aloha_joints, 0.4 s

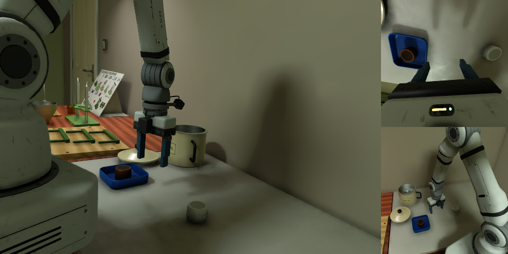R joints -10 33 128 1 20 9, 458 69 109, -1 1 -100, 0 -100 -1, 76. Torso joints 583. Base. Camera -94 -442 370, 80 57 -22, 59 -80 8
[-0.168, 0.570, 2.235, 0.019, 0.344, 0.154, 0.69, 0.583, 0.000, 0.000, 0.000]

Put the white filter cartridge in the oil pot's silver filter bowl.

[0.091, 0.563, 2.276, 0.017, 0.312, -0.104, 0.69, 0.583, 0.000, 0.000, 0.000]
